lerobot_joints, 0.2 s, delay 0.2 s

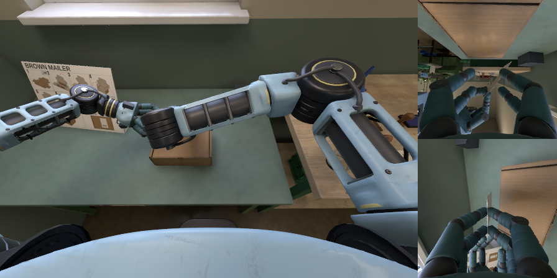R joints 93 0 -99 104 -132 93 107, 458 86 216, 70 0 -71, -71 1 -70, 0, tips 18 -5 131, 19 6 131, -19 6 130, -19 -6 130. L joints 77 69 -94 96 -33 58 -1, 464 174 184, -1 -86 -50, 100 -1 0, 40, tips 18 28 131, 19 -28 131, -19 -28 131, -19 28 131. Torso joints 723. Base. Head 0 57. Camera 125 -5 609, 54 0 -84, 0 -100 0
{"right_j1.pos": 93.1, "right_j2.pos": -0.1, "right_j3.pos": -98.7, "right_j4.pos": 104.4, "right_j5.pos": -132.5, "right_j6.pos": 93.4, "right_j7.pos": 107.0, "right_grip.pos": 0, "right_thumb_x.pos": 18.5, "right_thumb_y.pos": -5.4, "right_thumb_z.pos": 131.2, "right_index_x.pos": 18.6, "right_index_y.pos": 6.1, "right_index_z.pos": 130.7, "right_middle_x.pos": -18.6, "right_middle_y.pos": 6.3, "right_middle_z.pos": 130.0, "right_ring_x.pos": -18.6, "right_ring_y.pos": -5.8, "right_ring_z.pos": 129.7, "left_j1.pos": 77.1, "left_j2.pos": 68.7, "left_j3.pos": -94.3, "left_j4.pos": 95.9, "left_j5.pos": -32.5, "left_j6.pos": 58.4, "left_j7.pos": -0.8, "left_grip.pos": 35, "left_thumb_x.pos": 18.5, "left_thumb_y.pos": 27.6, "left_thumb_z.pos": 130.9, "left_index_x.pos": 18.6, "left_index_y.pos": -28.1, "left_index_z.pos": 131.0, "left_middle_x.pos": -18.6, "left_middle_y.pos": -27.8, "left_middle_z.pos": 130.9, "left_ring_x.pos": -18.6, "left_ring_y.pos": 27.9, "left_ring_z.pos": 130.8, "t1.pos": 722.6, "forward.pos": 0.0, "left.pos": 0.0, "turn_left.pos": 0.0, "pan.pos": -0.1, "tilt.pos": 57.2}

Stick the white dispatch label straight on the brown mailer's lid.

{"right_j1.pos": 93.1, "right_j2.pos": 0.1, "right_j3.pos": -98.8, "right_j4.pos": 104.4, "right_j5.pos": -132.5, "right_j6.pos": 93.3, "right_j7.pos": 106.9, "right_grip.pos": 0, "right_thumb_x.pos": 18.5, "right_thumb_y.pos": 3.4, "right_thumb_z.pos": 126.4, "right_index_x.pos": 18.6, "right_index_y.pos": -6.9, "right_index_z.pos": 123.9, "right_middle_x.pos": -18.6, "right_middle_y.pos": -3.3, "right_middle_z.pos": 125.5, "right_ring_x.pos": -18.6, "right_ring_y.pos": 4.1, "right_ring_z.pos": 124.4, "left_j1.pos": 77.1, "left_j2.pos": 68.5, "left_j3.pos": -94.3, "left_j4.pos": 95.8, "left_j5.pos": -32.6, "left_j6.pos": 58.3, "left_j7.pos": -0.7, "left_grip.pos": 36, "left_thumb_x.pos": 18.5, "left_thumb_y.pos": 27.9, "left_thumb_z.pos": 130.7, "left_index_x.pos": 18.6, "left_index_y.pos": -27.8, "left_index_z.pos": 131.4, "left_middle_x.pos": -18.6, "left_middle_y.pos": -27.2, "left_middle_z.pos": 130.8, "left_ring_x.pos": -18.6, "left_ring_y.pos": 28.0, "left_ring_z.pos": 130.7, "t1.pos": 722.6, "forward.pos": 0.1, "left.pos": -2.8, "turn_left.pos": -0.1, "pan.pos": 0.0, "tilt.pos": 57.2}
